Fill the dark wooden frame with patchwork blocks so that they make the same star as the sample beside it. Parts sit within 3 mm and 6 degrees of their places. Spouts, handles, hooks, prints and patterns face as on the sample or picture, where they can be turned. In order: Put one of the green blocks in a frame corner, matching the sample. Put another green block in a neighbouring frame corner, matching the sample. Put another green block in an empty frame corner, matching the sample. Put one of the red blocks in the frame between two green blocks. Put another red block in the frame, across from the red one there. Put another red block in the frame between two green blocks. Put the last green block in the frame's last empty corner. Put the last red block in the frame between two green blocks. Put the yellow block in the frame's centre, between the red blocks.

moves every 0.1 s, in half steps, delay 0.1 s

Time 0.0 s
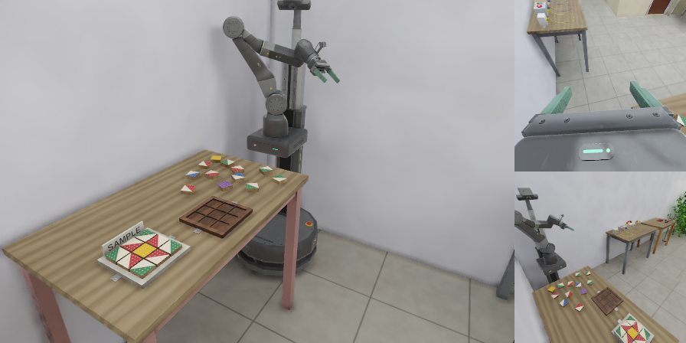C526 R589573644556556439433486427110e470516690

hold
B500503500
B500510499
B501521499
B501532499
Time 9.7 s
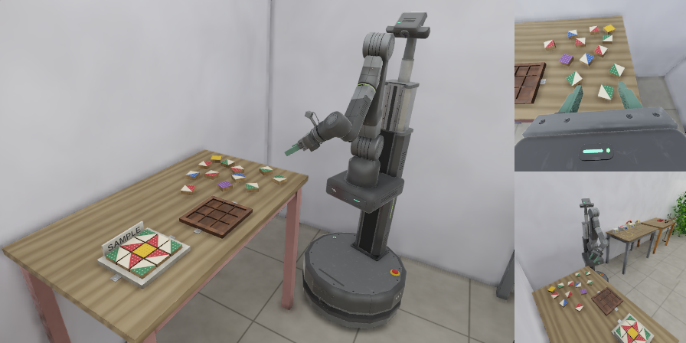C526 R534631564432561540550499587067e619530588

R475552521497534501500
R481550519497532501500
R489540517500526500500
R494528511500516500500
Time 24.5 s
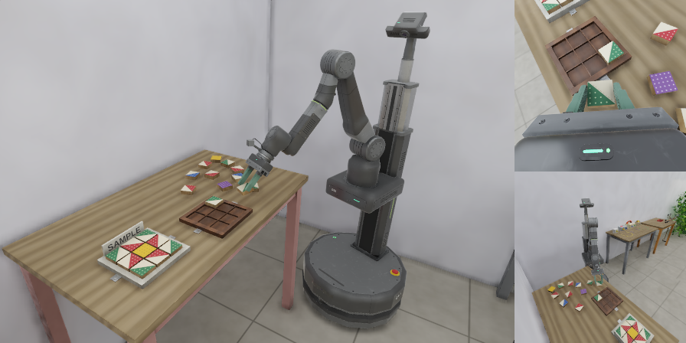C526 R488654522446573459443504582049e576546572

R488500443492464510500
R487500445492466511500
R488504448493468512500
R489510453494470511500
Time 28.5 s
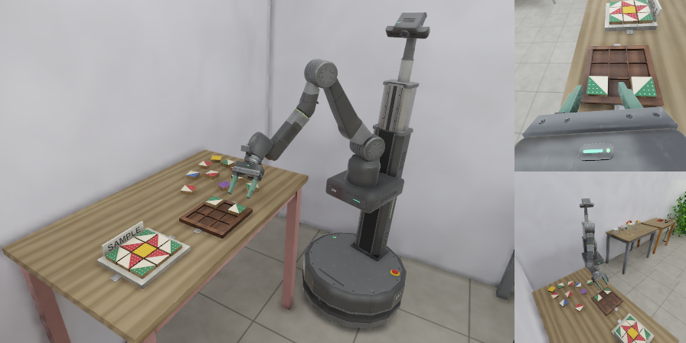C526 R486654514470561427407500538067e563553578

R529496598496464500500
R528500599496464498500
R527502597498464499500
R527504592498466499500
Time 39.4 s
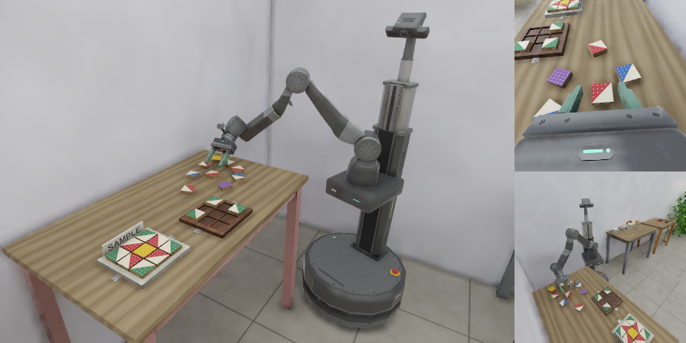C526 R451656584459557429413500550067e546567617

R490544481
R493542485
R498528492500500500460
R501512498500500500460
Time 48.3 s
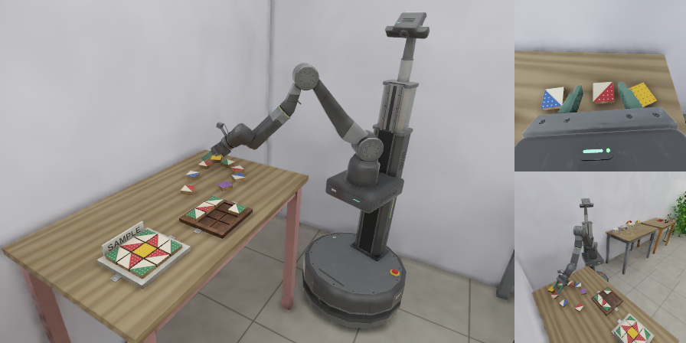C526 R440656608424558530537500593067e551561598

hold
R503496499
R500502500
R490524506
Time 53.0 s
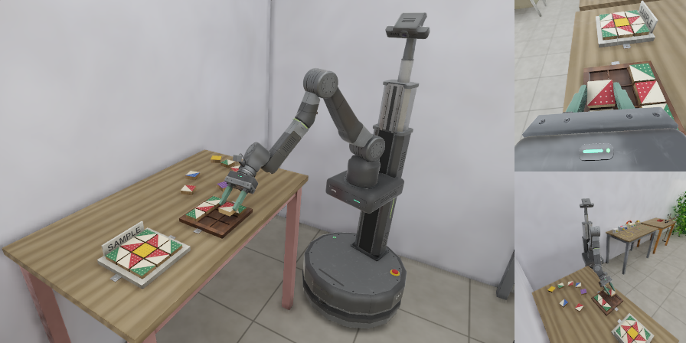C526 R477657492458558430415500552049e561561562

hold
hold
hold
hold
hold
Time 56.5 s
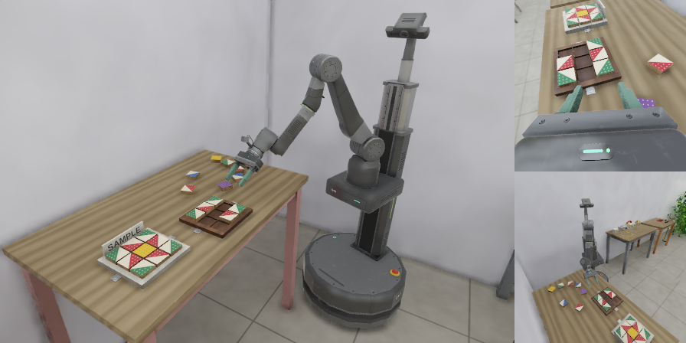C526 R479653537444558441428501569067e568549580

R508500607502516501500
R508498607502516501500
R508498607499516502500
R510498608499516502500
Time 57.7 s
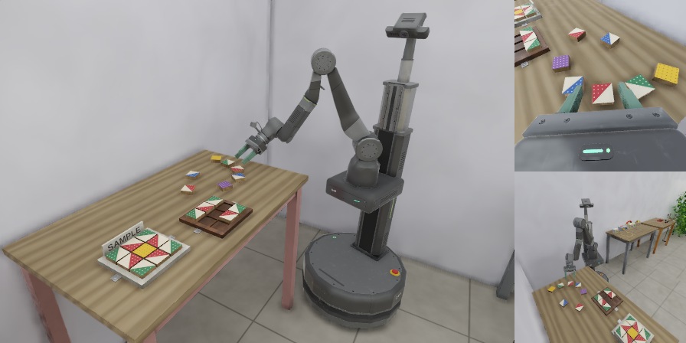C526 R480656597428557461453500588067e570546606

hold
R503498499
R501502498
R490524492
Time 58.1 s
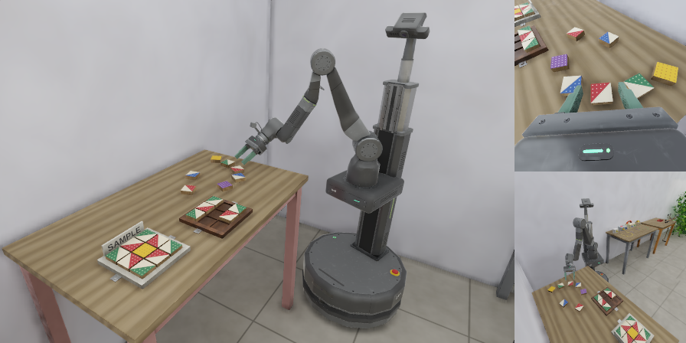C526 R480656597428557461453500588067e569546606

R479546488
R482544490
R496528495500500500460
R501510498500500500460
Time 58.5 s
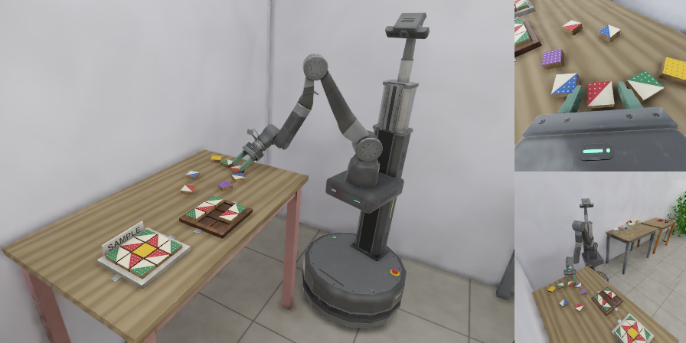C526 R477665596428557461453500588067e562551605

R503504499502500501460
hold
R503498499500500500460
R503498499500500500490
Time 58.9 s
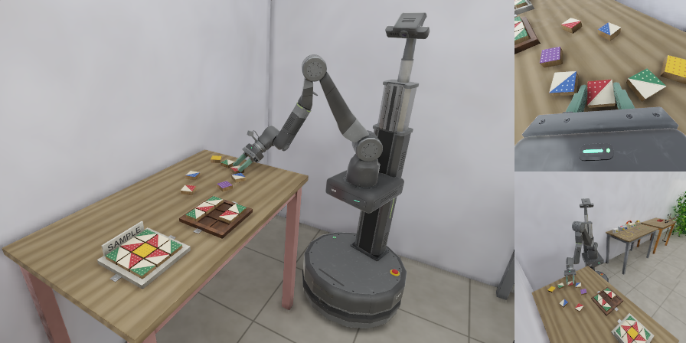C526 R477666596428558461453500588049e561552605

R500498500500500500490
R500498500500500500490
hold
R503498499
hold
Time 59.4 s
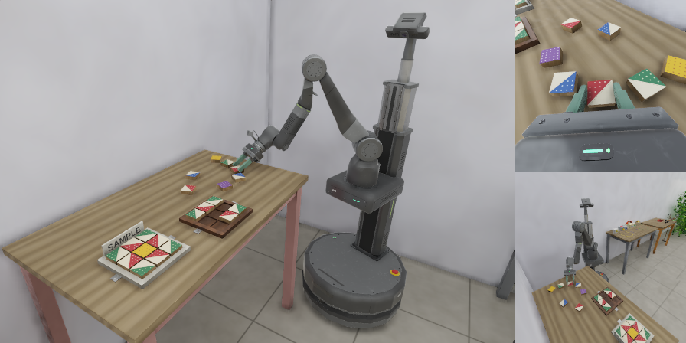C526 R477666596428558461453500588049e561553605

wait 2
R503480499
R501460494500502500500
R501448473500508496500
R499448447499512490500
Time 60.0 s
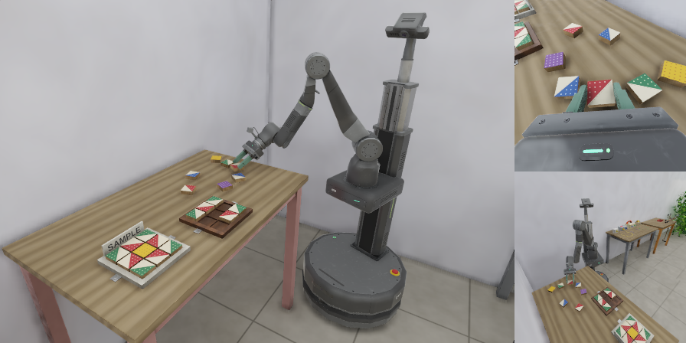C526 R476661595428558462454500589049e564550605

R498460424498518483500
R497476409501522478500
R496490402504524477500
R495496409504524480500
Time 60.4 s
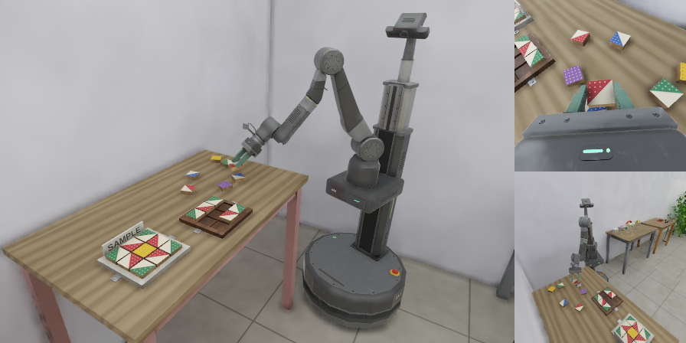C526 R476653577432568472467506594049e573544594

R497498435503520486500
R500498463504512493500
R502500476503508495500e496502491
R502500476502508496500e494504494
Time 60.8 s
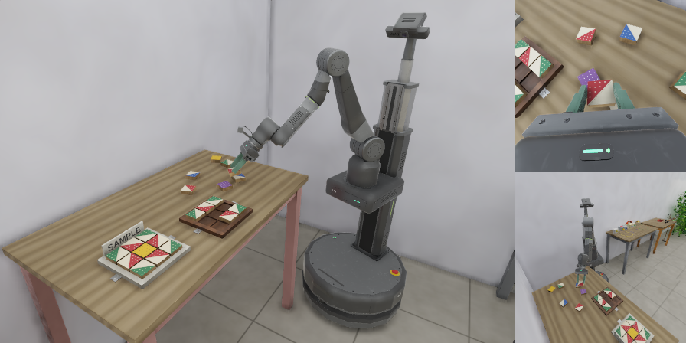C526 R475653564436575484481505598049e575544584

R500500475501508498500
R500498475503508499500
R499498472504512497500
R499498452506520497500
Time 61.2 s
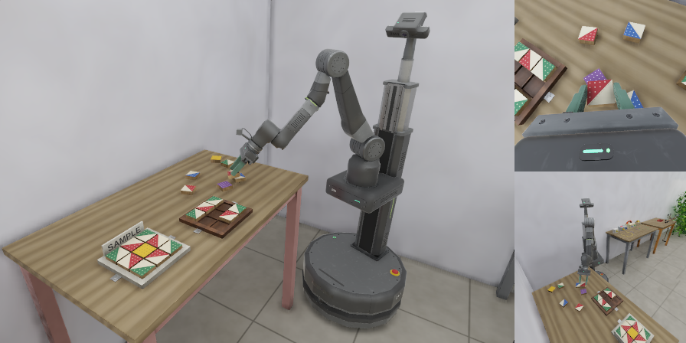C526 R475654559436576489487503599049e574545581

R497498430510528499500
R496498420511532504500
R495496422511534508500
R494496424508532514500
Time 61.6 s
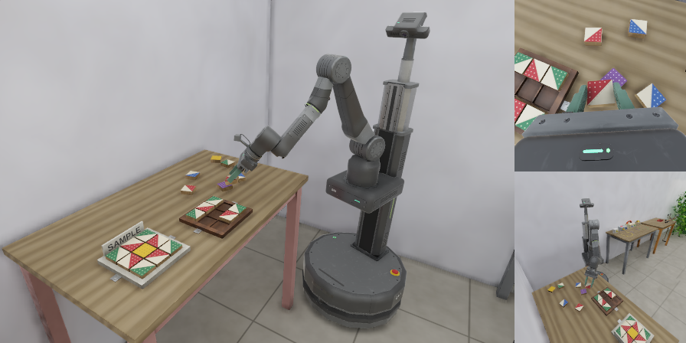C526 R474654544435576509509496600049e574548570

R495496422507532515500
R493496421506530519500
R494500419503530520500
R494504424501528519500
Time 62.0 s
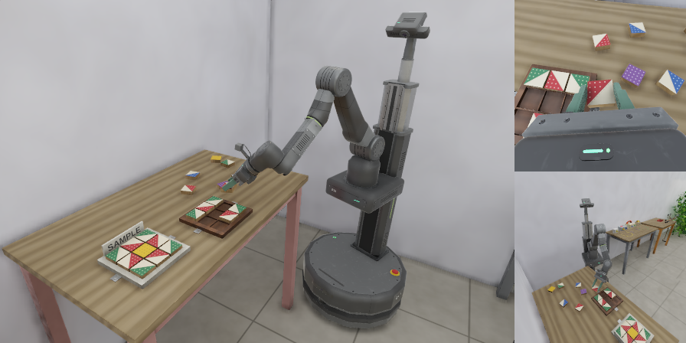C526 R472653527431567528533494594049e572557554

R494508431501524519500
R496514450500520516500
R499518468499514511500
R500516487
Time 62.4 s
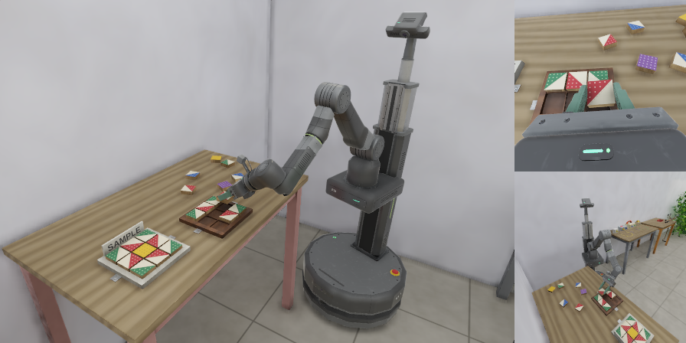C526 R471656513429558541549499587049e569569540

R502512496
R501506503
hold
hold
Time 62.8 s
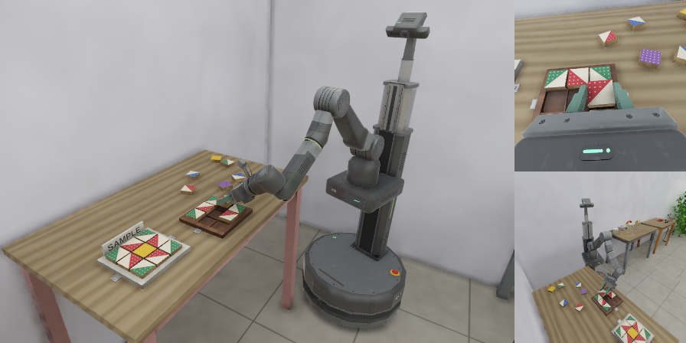C526 R471659512429557541550500586049e568572537

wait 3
R499498502
R499498502500502500500
hold
hold
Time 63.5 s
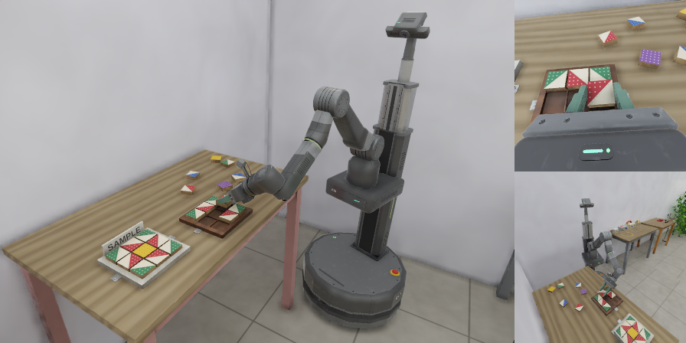C526 R471658512430558542551500586049e568572537

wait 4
R504508502
R504518502498500499500
R502520501
R502514501
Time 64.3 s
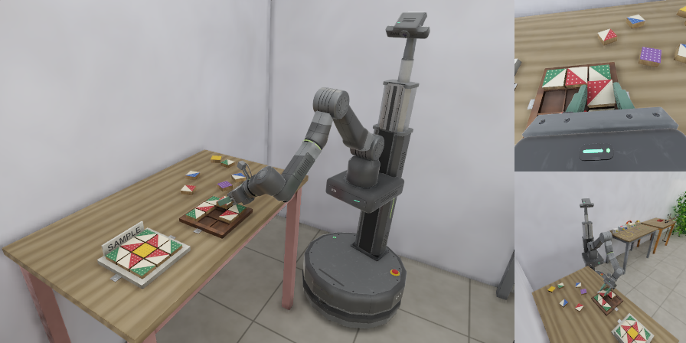C526 R471661512430558542551500586049e567574536

R502510501
R502508501
hold
R502500501
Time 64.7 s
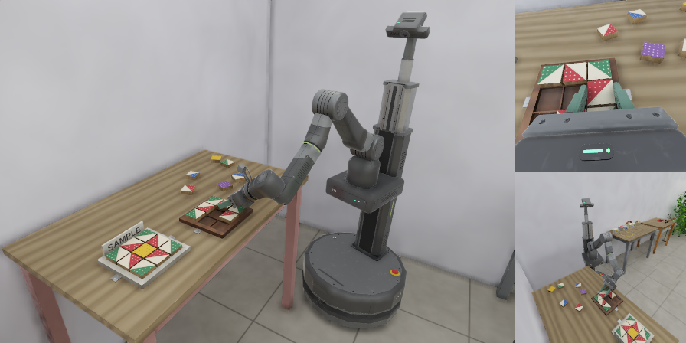C526 R472664512430558541551500586049e567575536

hold
hold
R502498501500500500518
hold
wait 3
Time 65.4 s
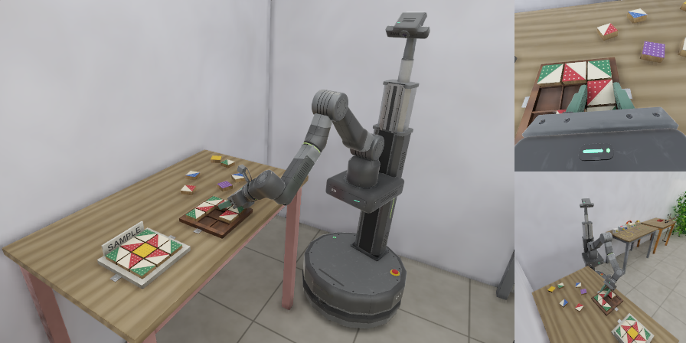C526 R472664512430558541551500586057e567575536

hold
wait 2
R501480503
R500462509
R499454536
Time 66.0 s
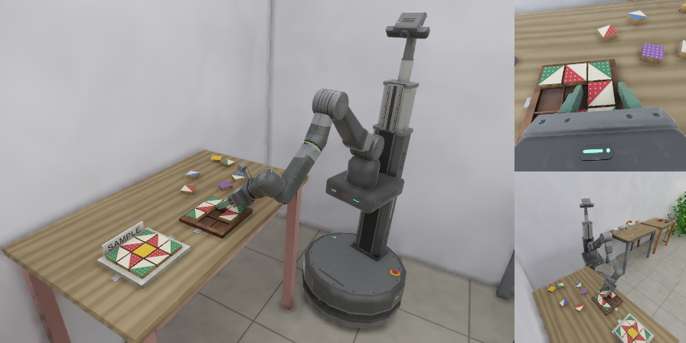C526 R471661512430558541551500586067e567574536

R499458565500502500500
R500468587
R501480598500502500500
R498490604
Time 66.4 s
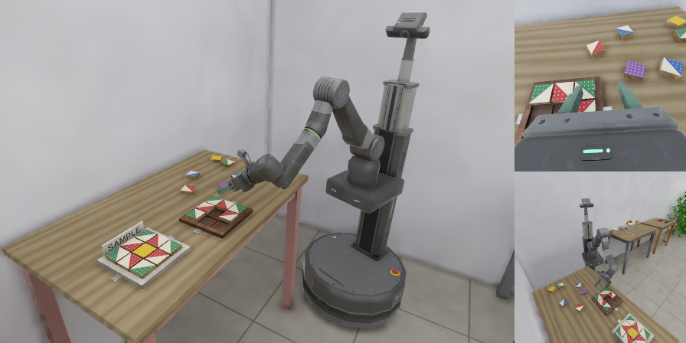C526 R471654527430558542552500586067e569565545

R498494604502504501500
R500496605
R500498605500504500500
R500498605
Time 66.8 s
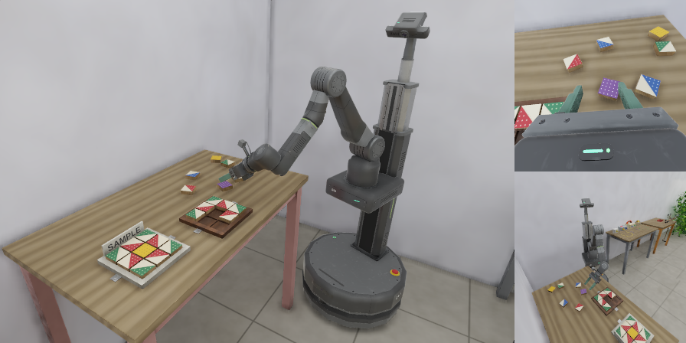C526 R470653550431558544554500584067e568558557

R498500604500502500500
R500498605502504501500
R501498603
R501498603500502500500
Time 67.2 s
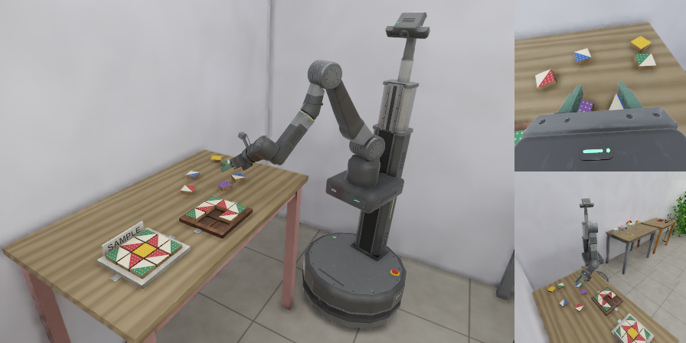C526 R469653575432557546556500583067e566553573

R501500603499504502500
R499500602
R497502601500502500500
R499504598501502498500
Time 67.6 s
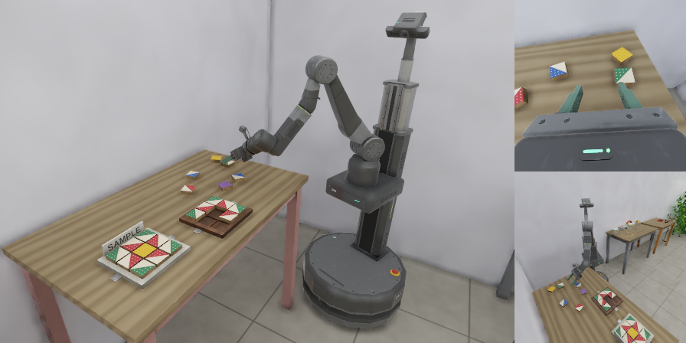C526 R468653595432557547557501582067e564551582

R498506588500504500500
R496512566
R497516544
R500510521
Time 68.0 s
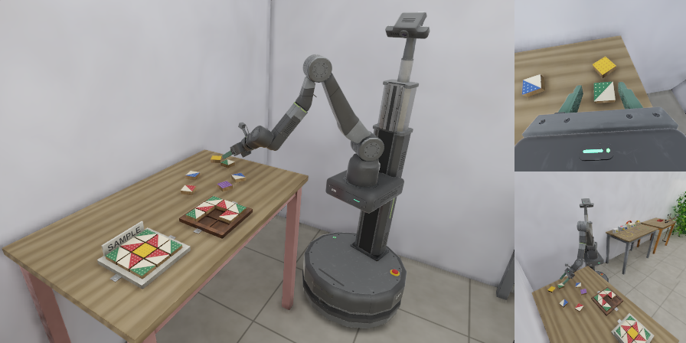C526 R467656612434558548559500581067e562551593

hold
hold
hold
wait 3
R502498496
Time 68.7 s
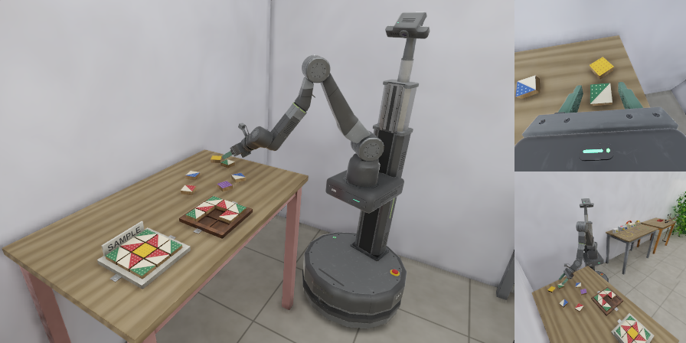C526 R466657614434557548559500581067e561552595

hold
hold
hold
R493522508
R483546514
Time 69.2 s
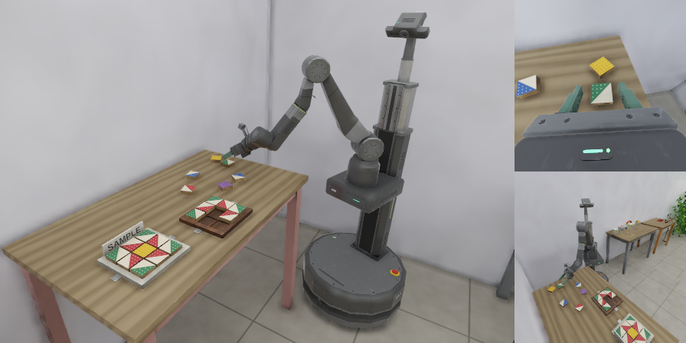C526 R466657613434557548559500581067e561552594

R486546513500502500500
R494526506500502500460
R502510501500500500460
R503504499500500500460
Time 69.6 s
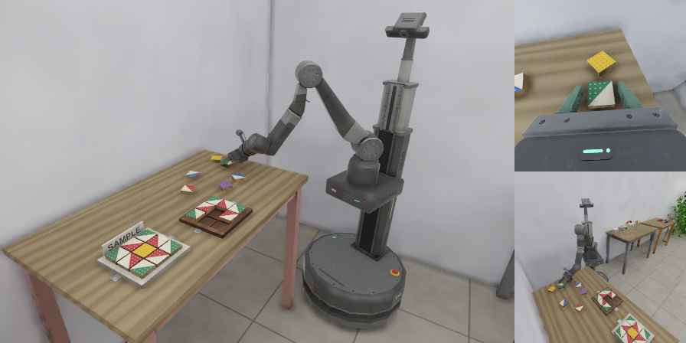C526 R463665615434557549559500580067e554558596

hold
R503498499500500500460
R503498499500500500490
R503498499500500500490
R503498499500500500490
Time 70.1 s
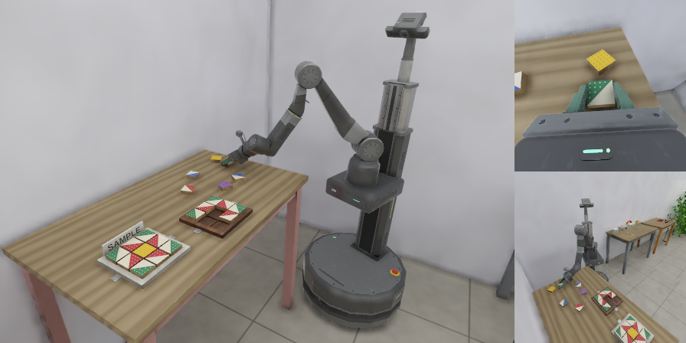C526 R464666615434558549559500580049e554558596

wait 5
R503480499499498502500
R501460494499496502500
R501446469500488500500
R501444436501478498500
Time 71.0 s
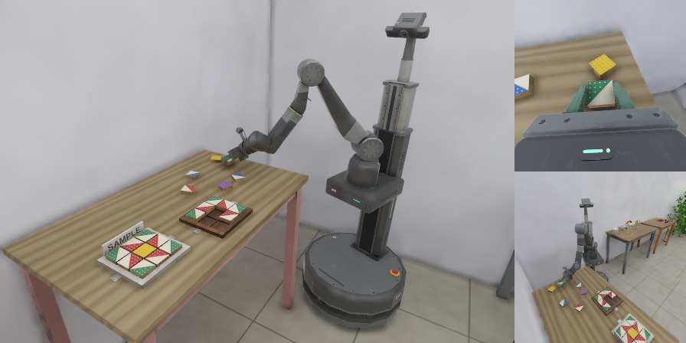C526 R463661614433557547557501582049e556556596

R503456411501472494500
R502474396500466491500
R501488389499464490500
R503494390499464490500
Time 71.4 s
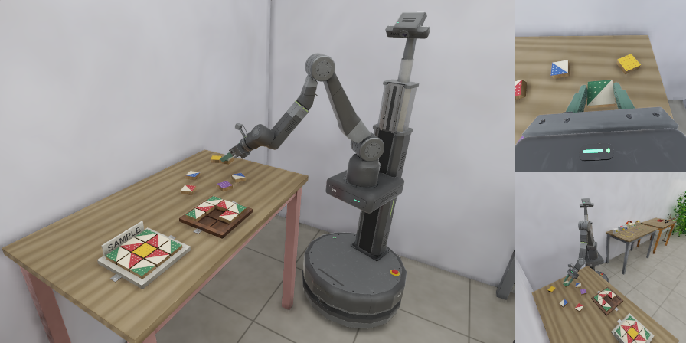C526 R464653594427561531537498593049e564550591

R504498393499464490500
R503500394499462490500
R505500395500462491500
R505500395499464493500
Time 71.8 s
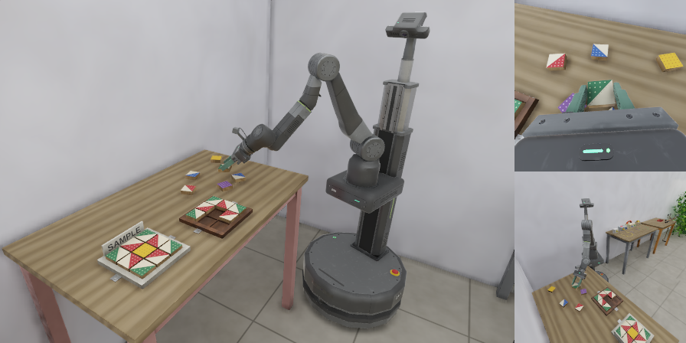C526 R464653571426567510510496599049e567549585

R505498395497464494500
R506498396496462495500
R505498398497462496500
R505498400496462498500
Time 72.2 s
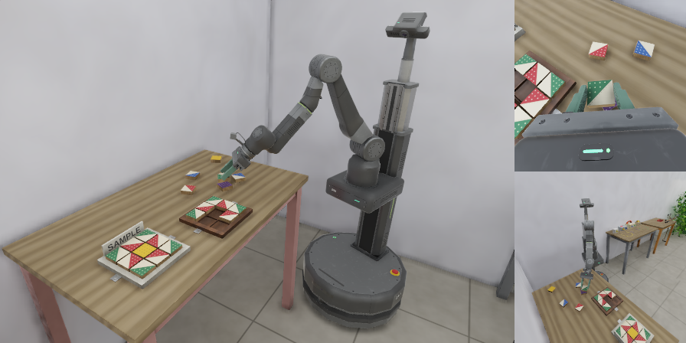C526 R466653545430570487479498598049e567550578

R505496398496462500500
R506496401496462500500
R506496401495462502500
R505496400494464503500
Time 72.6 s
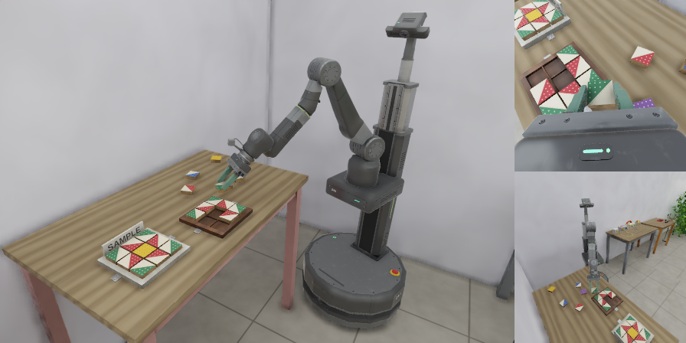C526 R467654526436570468456500590049e566552574

R505496398493464505500
R507496399493464508500
R506496401492464510500
R506498401491464509500
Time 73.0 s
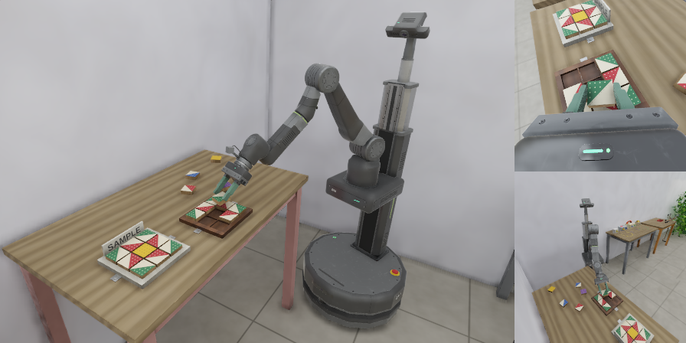C526 R468653503445565449433501574049e563557567

R507502404491466509500
R507506413492470510500
R506514435493476508500
R504520459495482504500
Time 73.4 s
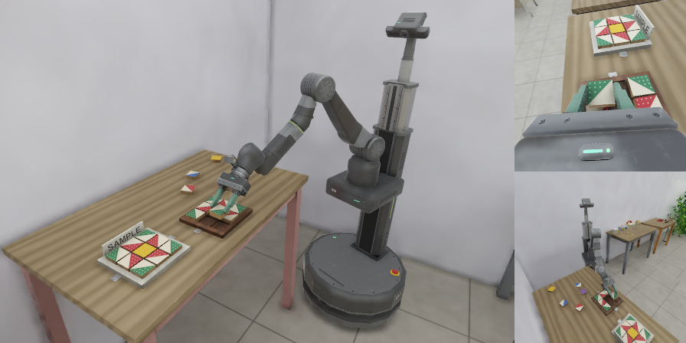C526 R470655483455559433417500556049e559564560

R503518481
R503512495
R504506502
hold
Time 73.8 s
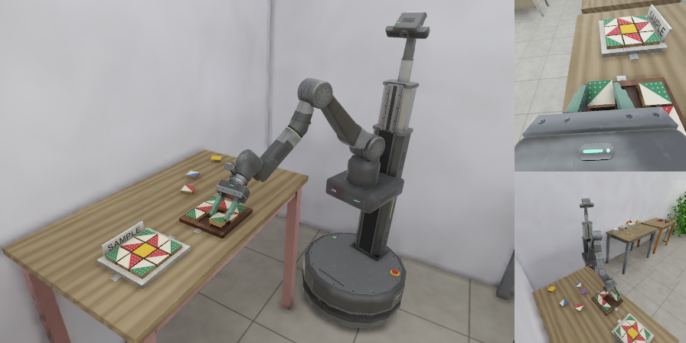C526 R470659480458557429414500551049e556569556

R502498501
hold
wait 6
R501498503
hold
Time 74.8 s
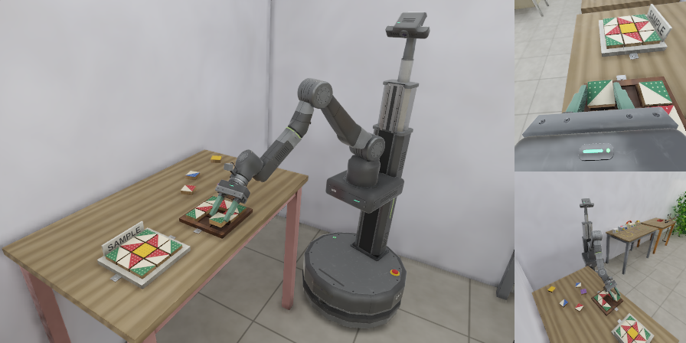C526 R470659480458557430414500551049e556569556

hold
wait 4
R502508501
R502518501500498500500
R502518501
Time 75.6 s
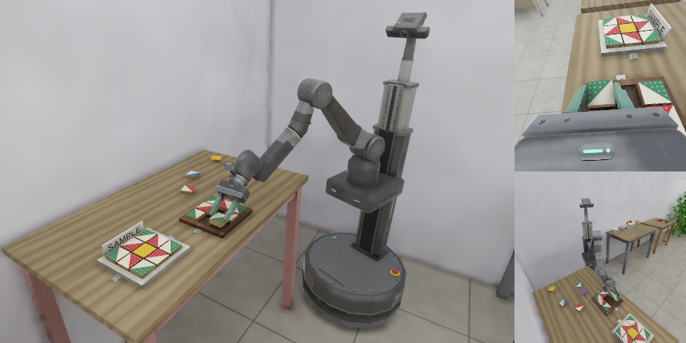C526 R470659480458557430414500551049e556569556

R502512501
R502510501
R502510501
hold
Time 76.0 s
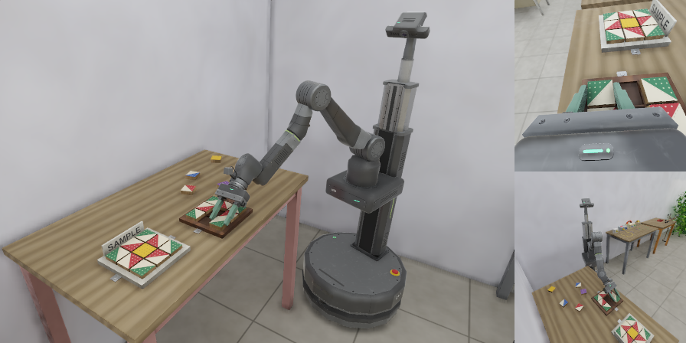C526 R470663480459558429414500550049e554571555

hold
hold
R502498501502500501518
hold
hold
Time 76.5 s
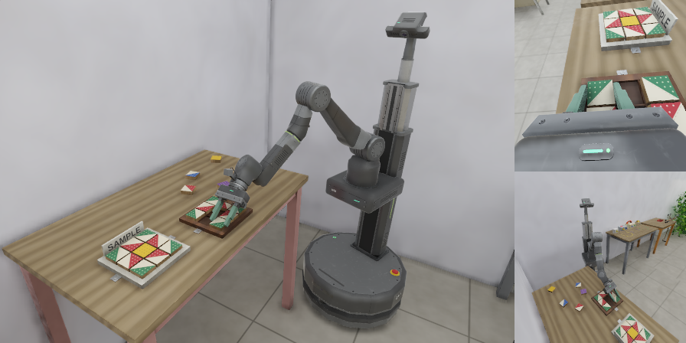C526 R470664480459558430414500550049e554571555

hold
hold
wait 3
R501478503498502499500
R498460508500506500500
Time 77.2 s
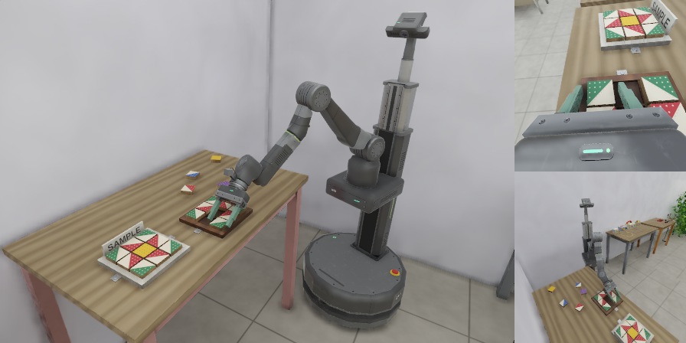C526 R470664480459558430414500550067e554571555

R486454529500516500500
R473462549501528498500
R465472565505534496500
R460482574505536496500
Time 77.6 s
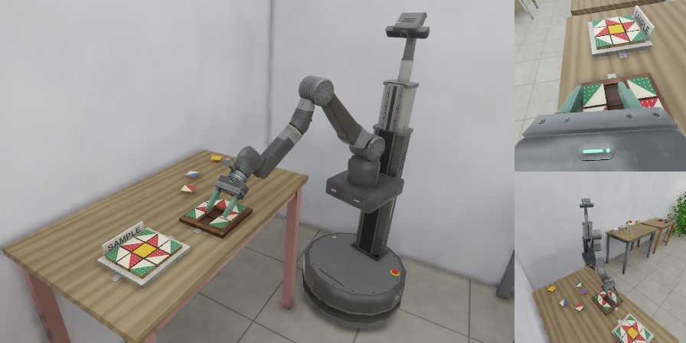C526 R466656486451558435420500560067e558566558

R460490578504538497500
R461494576504540497500
R461498575502540496500
R462500577502538496500
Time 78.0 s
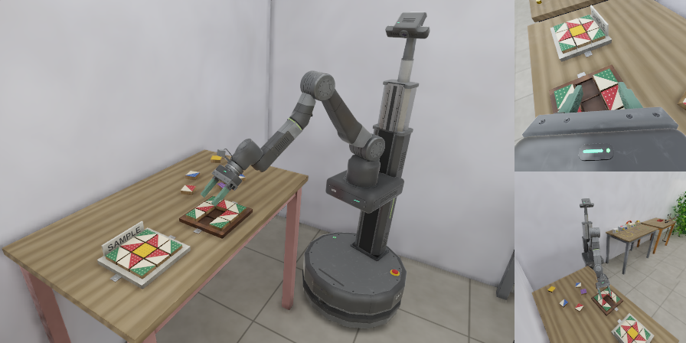C526 R457653502437562453440500580067e559563562

R463498576503538499500
R463498576502540501500
R463500576501540503500
R461498576502538505500
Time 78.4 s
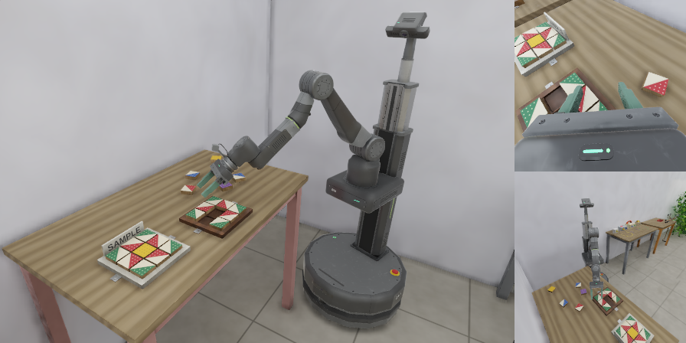C526 R447653520426563476470500595067e556563565

R461498575502538505500
R464500574500538504500
R466504570499536506500
R467508564501534507500
